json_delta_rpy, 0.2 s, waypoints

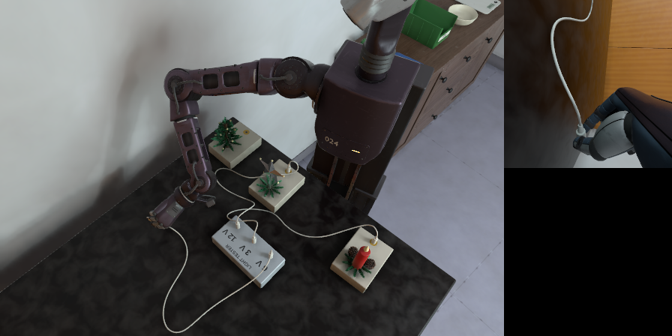R 418 -414 1050, 16 -72 -68, 98 17 5, 1, tips 14 30 105, 13 50 106, 5 37 54, -8 36 48, -18 34 44. Base. Camera 735 93 2071, -50 -28 -82, -50 87 0

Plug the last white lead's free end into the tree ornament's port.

{"arm": {"position": {"x": 10.7, "y": 20.8, "z": 12.5}, "rotation": {"roll": 8.6, "pitch": -5.0, "yaw": -2.4}, "grip": 0.00, "thumb": {"thumb_x": 0.6, "thumb_y": 10.0, "thumb_z": -3.1}, "index": {"index_x": 1.6, "index_y": -11.2, "index_z": -3.4}, "middle": {"middle_x": 0.0, "middle_y": 1.0, "middle_z": -1.5}, "ring": {"ring_x": 0.0, "ring_y": 0.9, "ring_z": -1.8}, "little": {"little_x": 0.0, "little_y": 1.1, "little_z": -0.7}}, "base": {"forward": -0.1, "left": 0.1, "turn_left": 0.0}}
